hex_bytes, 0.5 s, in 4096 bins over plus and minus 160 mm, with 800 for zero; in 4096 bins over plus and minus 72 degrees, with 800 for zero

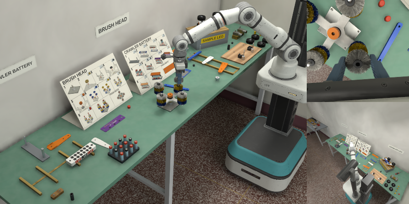R 140 1109 1784, 0 100 0, -10 0 100, 51. Base. Camera 1239, 0 58 82, 100 0 0

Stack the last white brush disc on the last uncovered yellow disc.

80780789C800800800932800800800
